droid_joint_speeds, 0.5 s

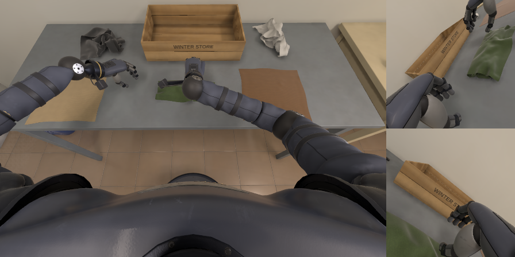R joints 45 14 -70 97 -13 -79 73, 595 11 89, 43 -1 -90, 90 -2 43, 46, tips 16 17 125, 21 78 125, 4 80 126, -12 80 122, -28 79 109. L joints 47 61 -62 91 91 -33 -27, 584 282 63, 16 -14 -98, -74 64 -21, 39, tips 15 -20 124, 21 -74 126, 4 -74 126, -13 -75 122, -27 -76 110. Torso joints 708. Base. Head 0 66. Camera 111 0 596, 41 0 -91, 0 -100 0

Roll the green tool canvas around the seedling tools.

[0.01, 0.01, 0.03, 0.02, 0.08, -0.03, -0.04, 0.51, 0.000, -0.001, -0.001, 0.000, 0.001, -0.001, 0.000, 0.000, -0.001, 0.000, 0.001, 0.000, 0.000, 0.004, 0.000, 0.00, 0.00, 0.00, 0.00, 0.00, 0.00, 0.00, 0.59, 0.000, 0.000, 0.000, 0.000, 0.000, 0.000, 0.000, 0.000, 0.000, 0.000, 0.000, 0.000, 0.000, 0.000, 0.000, 0.000, 0.000, 0.000, 0.000, 0.00, 0.00]
